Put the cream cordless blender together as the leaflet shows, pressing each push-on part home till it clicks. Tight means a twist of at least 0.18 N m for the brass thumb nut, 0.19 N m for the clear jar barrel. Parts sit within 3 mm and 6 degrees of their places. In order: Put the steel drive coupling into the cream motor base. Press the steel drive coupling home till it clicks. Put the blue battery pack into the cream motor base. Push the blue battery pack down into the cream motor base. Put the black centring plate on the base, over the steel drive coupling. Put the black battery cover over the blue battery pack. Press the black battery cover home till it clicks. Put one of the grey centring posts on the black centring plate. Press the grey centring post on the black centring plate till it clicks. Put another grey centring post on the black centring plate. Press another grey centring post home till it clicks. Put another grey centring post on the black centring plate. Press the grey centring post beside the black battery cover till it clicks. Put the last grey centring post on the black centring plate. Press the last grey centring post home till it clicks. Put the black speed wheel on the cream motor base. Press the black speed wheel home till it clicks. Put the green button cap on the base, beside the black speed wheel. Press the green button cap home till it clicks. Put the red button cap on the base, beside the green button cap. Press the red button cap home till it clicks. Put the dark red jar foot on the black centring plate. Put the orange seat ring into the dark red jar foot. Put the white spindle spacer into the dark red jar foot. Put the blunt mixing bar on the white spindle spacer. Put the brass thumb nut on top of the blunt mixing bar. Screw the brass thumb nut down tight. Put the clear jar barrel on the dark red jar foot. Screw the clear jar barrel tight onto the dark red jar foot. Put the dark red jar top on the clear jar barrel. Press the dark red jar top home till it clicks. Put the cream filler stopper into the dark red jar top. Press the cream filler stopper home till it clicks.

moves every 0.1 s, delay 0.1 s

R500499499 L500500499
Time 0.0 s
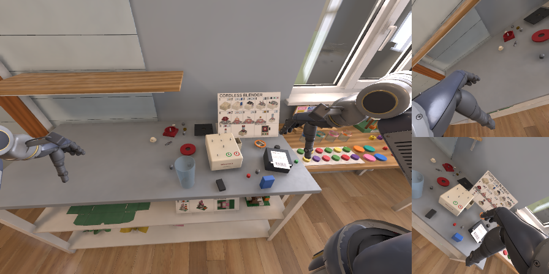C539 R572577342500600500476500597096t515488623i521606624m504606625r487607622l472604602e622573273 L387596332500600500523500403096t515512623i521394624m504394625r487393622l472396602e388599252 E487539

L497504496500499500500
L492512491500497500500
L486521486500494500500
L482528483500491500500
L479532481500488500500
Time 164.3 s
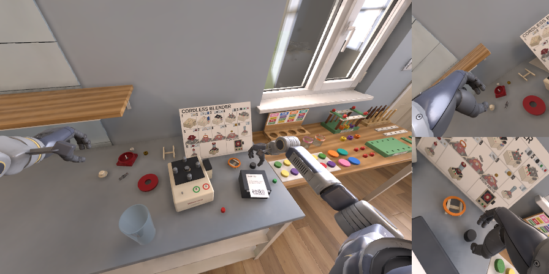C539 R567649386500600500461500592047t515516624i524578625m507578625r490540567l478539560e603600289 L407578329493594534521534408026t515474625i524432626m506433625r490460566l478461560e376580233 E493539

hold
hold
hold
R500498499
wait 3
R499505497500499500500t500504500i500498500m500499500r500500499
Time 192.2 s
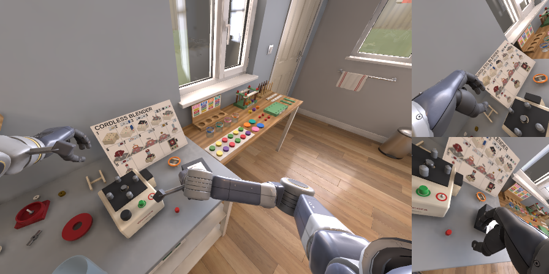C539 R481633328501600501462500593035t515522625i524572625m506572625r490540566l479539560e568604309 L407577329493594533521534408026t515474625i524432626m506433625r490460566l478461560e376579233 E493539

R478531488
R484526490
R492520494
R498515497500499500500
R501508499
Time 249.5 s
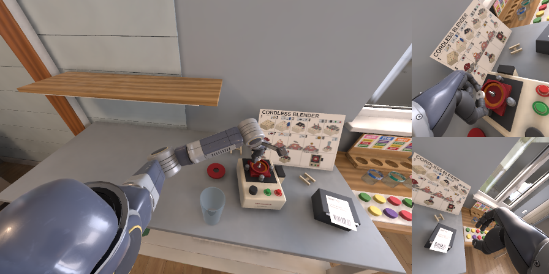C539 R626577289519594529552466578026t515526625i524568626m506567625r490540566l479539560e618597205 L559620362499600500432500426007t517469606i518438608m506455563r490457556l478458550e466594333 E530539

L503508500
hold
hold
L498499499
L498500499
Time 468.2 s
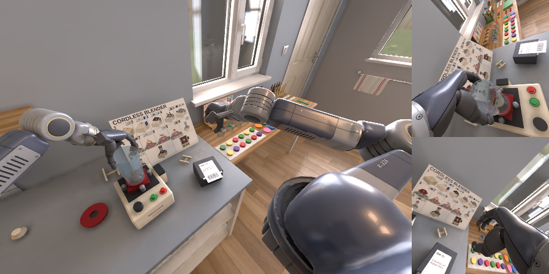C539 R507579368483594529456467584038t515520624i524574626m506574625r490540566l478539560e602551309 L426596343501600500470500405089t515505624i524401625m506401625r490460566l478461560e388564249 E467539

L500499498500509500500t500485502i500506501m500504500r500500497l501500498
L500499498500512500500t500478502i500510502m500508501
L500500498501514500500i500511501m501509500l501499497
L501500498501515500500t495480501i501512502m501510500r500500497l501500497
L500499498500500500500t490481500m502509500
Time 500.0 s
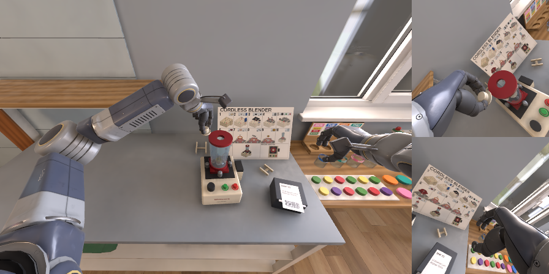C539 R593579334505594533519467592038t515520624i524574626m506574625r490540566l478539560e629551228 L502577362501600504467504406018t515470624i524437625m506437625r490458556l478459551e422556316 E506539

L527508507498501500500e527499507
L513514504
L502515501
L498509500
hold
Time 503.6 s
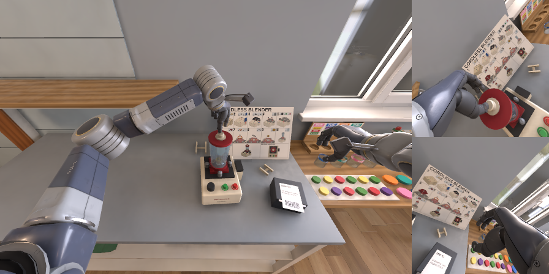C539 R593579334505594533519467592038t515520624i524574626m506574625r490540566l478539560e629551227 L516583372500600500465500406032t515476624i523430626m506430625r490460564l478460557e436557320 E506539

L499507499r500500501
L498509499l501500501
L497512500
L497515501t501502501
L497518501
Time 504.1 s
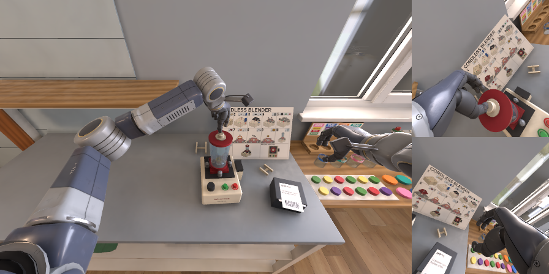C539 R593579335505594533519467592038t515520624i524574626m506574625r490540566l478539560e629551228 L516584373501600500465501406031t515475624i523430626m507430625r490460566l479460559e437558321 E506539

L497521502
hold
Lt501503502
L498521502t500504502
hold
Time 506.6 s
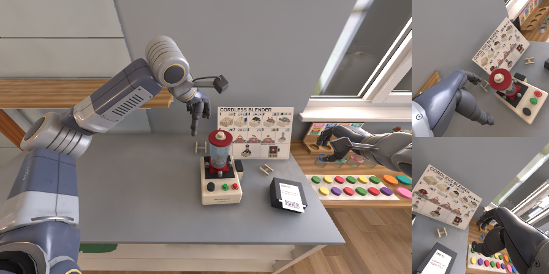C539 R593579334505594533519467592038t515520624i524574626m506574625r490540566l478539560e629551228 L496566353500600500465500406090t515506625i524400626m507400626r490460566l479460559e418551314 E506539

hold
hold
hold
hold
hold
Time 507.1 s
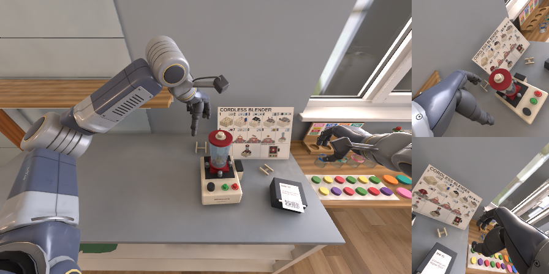C539 R593579334505594533519467592038t515520624i524574626m506574625r490540566l478539560e629551228 L496566353500600500465500406090t515506625i524400626m507400626r490460566l479460559e418551314 E506539

done
